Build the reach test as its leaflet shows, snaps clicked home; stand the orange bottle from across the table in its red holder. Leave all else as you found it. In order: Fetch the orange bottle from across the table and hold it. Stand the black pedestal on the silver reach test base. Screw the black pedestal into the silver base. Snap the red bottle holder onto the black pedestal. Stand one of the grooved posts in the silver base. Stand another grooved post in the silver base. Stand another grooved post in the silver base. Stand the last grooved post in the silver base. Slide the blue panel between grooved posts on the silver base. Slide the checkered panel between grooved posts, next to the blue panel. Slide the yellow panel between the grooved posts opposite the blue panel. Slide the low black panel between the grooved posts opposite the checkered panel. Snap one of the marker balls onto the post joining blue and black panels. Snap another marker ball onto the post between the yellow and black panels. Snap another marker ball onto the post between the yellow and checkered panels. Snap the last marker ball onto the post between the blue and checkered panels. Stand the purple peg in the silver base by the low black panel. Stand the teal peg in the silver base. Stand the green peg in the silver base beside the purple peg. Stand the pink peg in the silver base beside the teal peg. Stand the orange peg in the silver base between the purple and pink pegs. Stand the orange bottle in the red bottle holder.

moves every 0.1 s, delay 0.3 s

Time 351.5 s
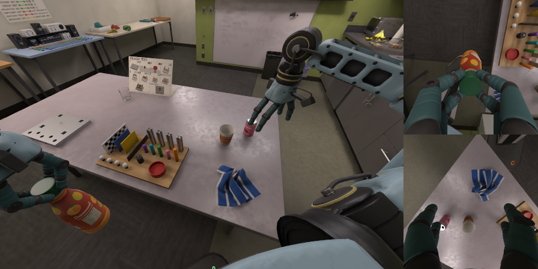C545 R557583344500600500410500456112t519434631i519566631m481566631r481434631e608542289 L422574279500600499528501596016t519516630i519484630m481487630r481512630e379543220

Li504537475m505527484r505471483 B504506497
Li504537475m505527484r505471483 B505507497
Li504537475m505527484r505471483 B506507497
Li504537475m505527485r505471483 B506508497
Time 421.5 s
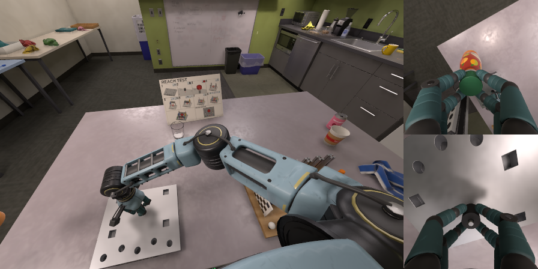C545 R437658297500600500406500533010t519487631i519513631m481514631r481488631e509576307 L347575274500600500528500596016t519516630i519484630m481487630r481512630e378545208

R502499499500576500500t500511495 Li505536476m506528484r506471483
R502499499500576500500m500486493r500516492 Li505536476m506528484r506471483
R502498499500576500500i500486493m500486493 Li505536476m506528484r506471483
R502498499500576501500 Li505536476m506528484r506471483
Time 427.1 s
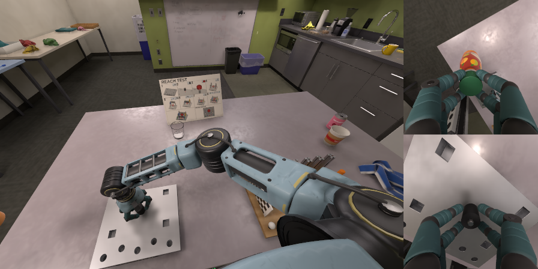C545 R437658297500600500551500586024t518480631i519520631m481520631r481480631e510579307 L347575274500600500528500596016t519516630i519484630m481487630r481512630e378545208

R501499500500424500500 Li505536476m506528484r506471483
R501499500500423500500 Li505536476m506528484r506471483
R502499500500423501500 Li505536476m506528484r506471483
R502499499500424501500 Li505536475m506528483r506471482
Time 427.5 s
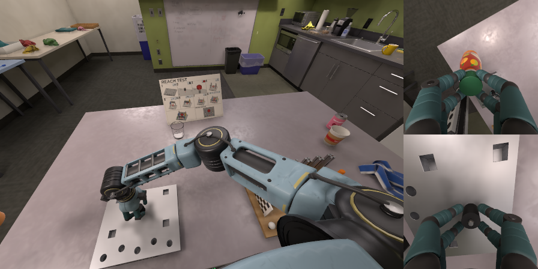C545 R437658297500600500473500596024t518480631i519520631m481520631r481480631e509577307 L347575274500600500528500596016t519516630i519484630m481487630r481512630e378545208

R502499499500424500500 Li505536475m506528483r506471482
R502499499500432500500 Li505536476m506528484r506471483
R502499499500453500500 Li505536476m506528484r506471483
R502499500500474500500 Li505536476m506528484r506471483
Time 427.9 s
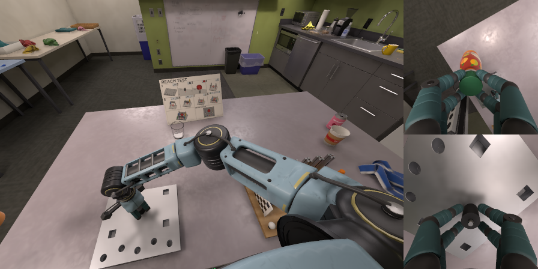C545 R437658297500600500417500555024t518480631i519520631m481520631r481480631e509577307 L347575274500600500528500596016t519516630i519484630m481487630r481512630e378545208

Li505536475m506528483r506471482
Li505536475m506528483r506471482
Li505536476m506528484r506471483
Li505536476m506528484r506471483
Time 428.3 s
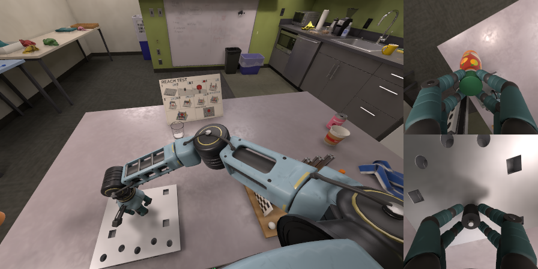C545 R437658297500600500400500509024t518480631i519520631m481520631r481480631e509576307 L347575274500600500528500596016t519516630i519484630m481487630r481512630e378545208

R501499499500501500500t500505500i500496500m500495500r500505500 Li505536475m506528483r506471482
R501499499500502500500 Li505536475m506528483r506471482
R501499499500512500500t500505500i500496500m500495500r500505500 Li505536476m506528484r506471483
R502499499500532500500t500505500i500496500m500495500r500505500 Li505536476m506528484r506471483
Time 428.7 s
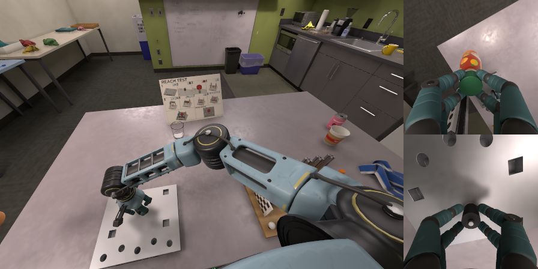C545 R437658297500600500400500507023t518480631i519520631m481520631r481480631e509576307 L347575274500600500528500596016t519516630i519484630m481487630r481512630e378545208

R502499499500552500500i500496500m500495500r500505500 Li505536475m506528483r506471482
R502500500500566500500t501500500i500496500r500501500 Li505536475m506528483r506471482
R502500500500573500500t500504498i500496498m500494497r500506497 Li505536476m506528484r506471483
R502500499500575501500t500509496i500490495m500488494r500512494 Li505536476m506528484r506471483
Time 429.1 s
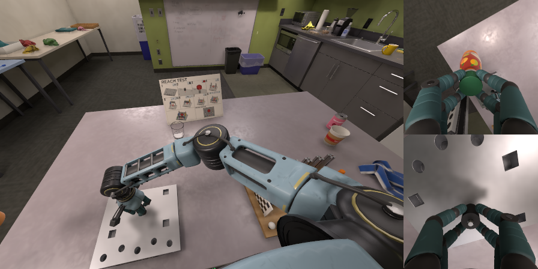C545 R437658297500600500405500532011t518487631i519514631m481514631r481487631e509576307 L347575274500600500528500596016t519516630i519484630m481487630r481512630e378545208

R502499499501576501500t500513494i500484492m500482491r500518491 Li505536475m506528483r506471482
R502499499500576501500m500484492 Li505536475m506528483r506471482
R501498499500576500500i500485493m500484492 Li505536476m506528484r506471483
R501498499500577500500 Li505536476m506528484r506471483
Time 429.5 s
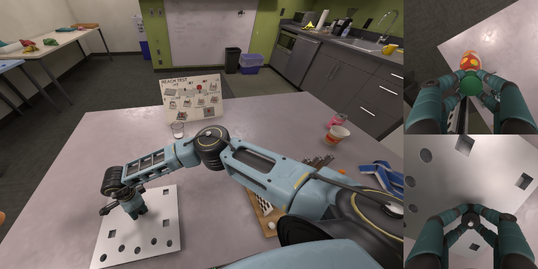C545 R437659297500600500455500589005t519489630i519511629m481511630r481490630e509577307 L347575274500600500528500596016t519516630i519484630m481487630r481512630e378545208

R501498499500577500500m500485493 Li505536475m506528483r506471482
R502498499500577500500 Li505536475m506528483r506471482
R502498499500576500500 Li505536475m506528483r506471482
R502498499500576500500e501508498 Li505536476m506528484r506471483
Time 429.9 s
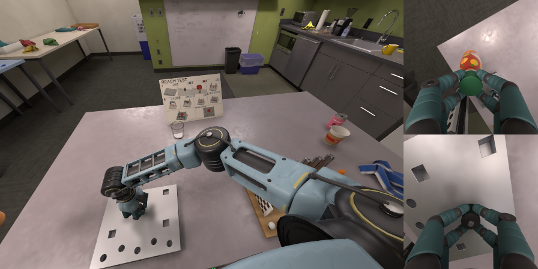C545 R437659297500600500534500594003t519491629i519510629m481510629r481490630e509578307 L347574274500600500528500596016t519516630i519484630m481487630r481512630e378545208

R502498499500576500500 Li505536476m506528484r506471483
R502498499500576500500 Li505536475m506528483r506471482
R502498499501576500500 Li505536475m506528483r506471482
R502498499501577500500 Li505536475m506528483r506471482
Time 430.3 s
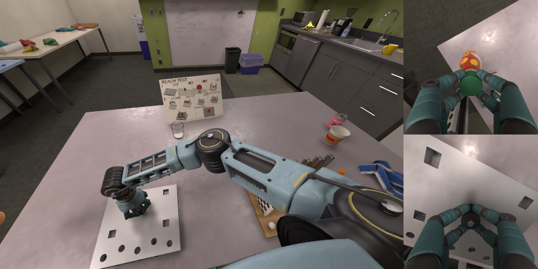C545 R437659297500600500587500550003t520491629i519510629m481510629r481490630e510579307 L347575274500600500528500596016t519516630i519484630m481487630r481512630e378545208

R502498500500577500500 Li505536476m506528484r506471483
R502498500500577501500 Li505536476m506528484r506471483
R502498500500576500500 Li505536475m506528483r506471482
R502498499500576500500 Li505536475m506528483r506471482
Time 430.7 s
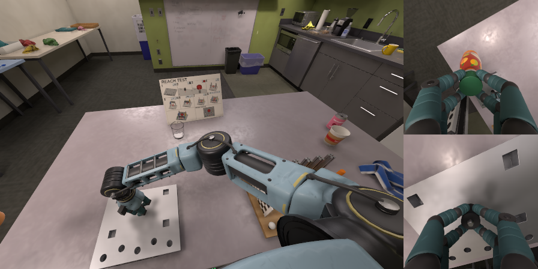C545 R437659297500600500596500471003t520491629i519510629m481510629r481490630e511581306 L347574274500600500528500596016t519516630i519484630m481487630r481512630e378545208

R502498499500576500500 Li505536475m506528483r506471482
R502498499500577500500 Li505536476m506528484r506471483
R502498499500577500500 Li505536476m506528484r506471483
R502498500500577500500 Li505536475m506528483r506471482
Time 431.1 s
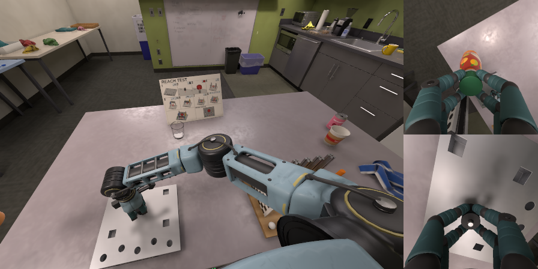C545 R437659297500600500536500407003t520491629i519510629m481510629r481490630e512584306 L347574274500600500528500596016t519516630i519484630m481487630r481512630e378545208

R502498499500576500500 Li505536475m506528483r506471482
R502498499500576501500 Li505536475m506528483r506471482
R502498499500568501500 Li505536476m506528484r506471483
R502498499500547500500 Li505536476m506528484r506471483
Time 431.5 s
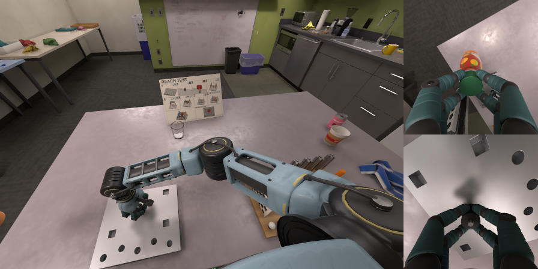C545 R437659297500600500457500410003t520491629i519510629m481510629r481490630e512586305 L347574274500600500528500596016t519516630i519484630m481487630r481512630e378545208

R502498499500526500500 Li505536475m506528483r506471482
Li505536475m506528483r506471482
Li505536476m506528484r506471482
Li505536476m506528484r506471483
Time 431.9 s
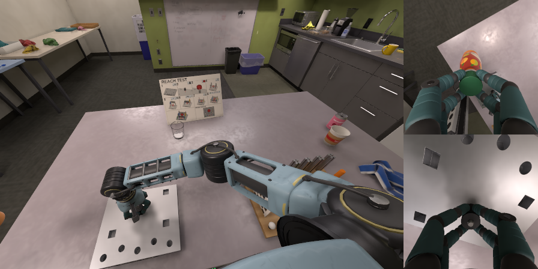C545 R437659297500600500415500447003t520491629i519510629m481510629r481490630e513588304 L347574274500600500528500596016t519516630i519484630m481487630r481512630e378545208

Li505536475m506528483r506471482
Rt499508497i500487494m500486494r500515493 Li505536475m506528483r506471482
R502498499500499500500t499502499i500494497m500494497r500507497 Li505536476m506528484r506471482
R502498499500498500500t499493501i500504500m500505500r500495500 Li505536476m506528484r506471482
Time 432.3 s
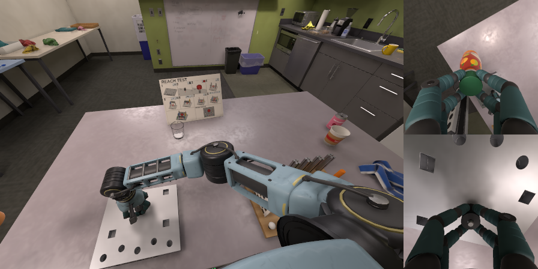C545 R437659297500600500413500451003t520491629i519510629m481510629r481490630e513588304 L347574274500600500528500596016t519516630i519484630m481487630r481512630e378545208

Rt499489502i500509502m500510502r500490502 Li505536475m506528483r506471482
R502499499500490500500t499489502i500510502m500510502r500490501 Li505536475m506528483r506471482
R502499500500471501500i500509502m500508501r500491501 Li505536476m506528484r506471483
R502499500500451501500t500498500i500504500m500503500r500496500 Li505536476m506528484r506471482
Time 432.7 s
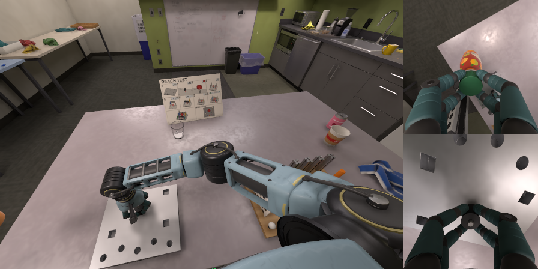C545 R437659297500600500413500450009t519487630i519512629m481512630r481488630e513588304 L347574274500600500528500596016t519516630i519484630m481487630r481512630e378545208

R502499500500438500500i500501500r500499500 Li505536476m506528484r506471482
R501499499500432500500t500501500i500499500r500501500 Li505536475m506528483r506471482
R501499499500429500500 Li505536475m506528483r506471482
R501499499500428500500 Li505536475m506528483r506471482
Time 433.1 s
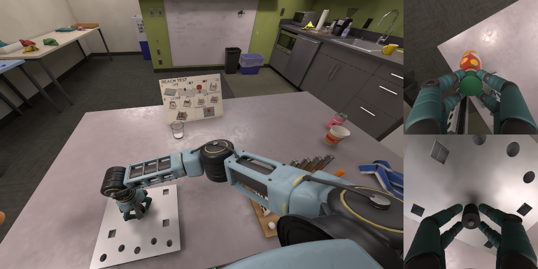C545 R437659297500600500439500420026t518479631i519521631m481521631r481479631e512587305 L347574274500600500528500596016t519516630i519484630m481487630r481512630e378545209

R502499499500428500500 Li505536476m506528484r506471482
R502499500500428500500 Li505536476m506528484r506471482
R502499500501428500500 Li505536475m506528483r506471482
R502499500500428500500 Li505536475m506528483r506471482
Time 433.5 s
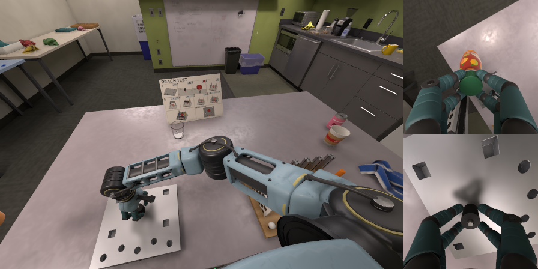C545 R437659297500600500501500400024t518480631i519520631m481521631r481480631e512585305 L347574274500600500528500596016t519516630i519484630m481487630r481512630e378545209

R502499499500429501500 Li505536475m506528483r506471482
R502499499500429500500 Li505536476m506528484r506471482
R502499499500428500500 Li505536476m506528484r506471482
R502499499500428500500 Li505536475m506528483r506471482
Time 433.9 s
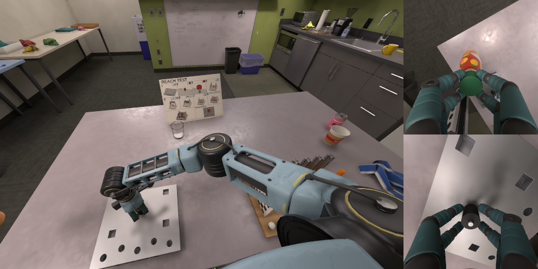C545 R437659297500600500570500429024t518480631i519520631m481521631r481480631e511583306 L347574274500600500528500596016t519516630i519484630m481487630r481512630e378545208

R501499500500428501500 Li505536475m506528483r506471482
R501499500500428501500 Li505536476m506528484r506471483
R502499499500428501500 Li505536476m506528484r506471482
R502499499501428500500 Li505536476m506528484r506471482
